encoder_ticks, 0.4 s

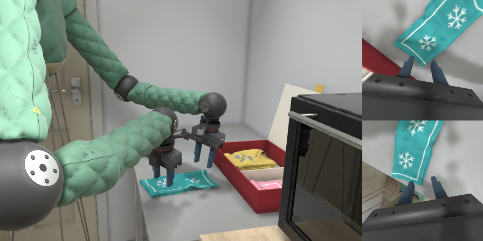R joints 2 49 -45 126 39 -71 22, 435 -177 68, 10 30 -95, 54 -82 -20, 44. L joints 37 14 -69 94 41 -102 -78, 603 -89 70, -9 12 -99, -56 82 15, 44. Torso joints 938. Base. Camera 199 -1071 506, 30 92 -26, 95 -31 1
2065,2603,1537,3484,2487,1238,2300,44,2467,2210,1263,3114,2516,882,1158,44,938,0,0,2048

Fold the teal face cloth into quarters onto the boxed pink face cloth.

2108,2614,1498,3475,2500,1246,2168,44,2407,2241,1331,3165,2507,900,1279,44,938,0,0,2048
